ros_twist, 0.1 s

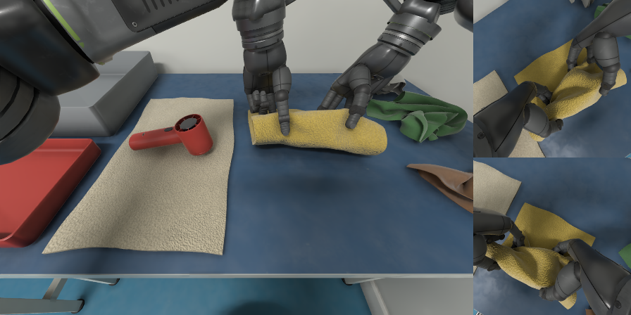R 597 -190 837, -66 36 -66, 72 7 -69, 66, tips 13 3 124, 24 83 125, 6 87 126, -10 43 56, -22 42 51. L 581 -85 841, -63 -19 -75, -77 14 62, 35, tips 18 -23 125, 24 -75 126, 7 -71 126, -10 -43 56, -22 -42 51. Base. Head 0 20. Camera 331 -1 1037, 66 0 -75, 0 -100 0

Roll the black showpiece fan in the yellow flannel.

right_twist: {linear: {x: -0.008, y: -0.003, z: -0.006}, angular: {x: -0.01, y: 0.48, z: 0.01}}
right_gripper: {position: 0.051}
right_thumb: {thumb_x: 0.000, thumb_y: 0.000, thumb_z: 0.000}
right_index: {index_x: 0.000, index_y: 0.000, index_z: 0.000}
right_middle: {middle_x: 0.000, middle_y: 0.000, middle_z: 0.000}
right_ring: {ring_x: 0.000, ring_y: 0.000, ring_z: 0.000}
right_little: {little_x: 0.000, little_y: 0.000, little_z: 0.000}
left_twist: {linear: {x: -0.005, y: 0.002, z: 0.002}, angular: {x: -0.03, y: 0.46, z: 0.00}}
left_gripper: {position: 0.020}
left_thumb: {thumb_x: 0.000, thumb_y: 0.000, thumb_z: 0.000}
left_index: {index_x: 0.000, index_y: 0.000, index_z: 0.000}
left_middle: {middle_x: 0.000, middle_y: 0.000, middle_z: 0.000}
left_ring: {ring_x: 0.000, ring_y: 0.000, ring_z: 0.000}
left_little: {little_x: 0.000, little_y: 0.000, little_z: 0.000}
cmd_vel: {linear: {x: 0.000, y: 0.000}, angular: {z: 0.00}}
head: {pan: 0.00, tilt: 0.00}
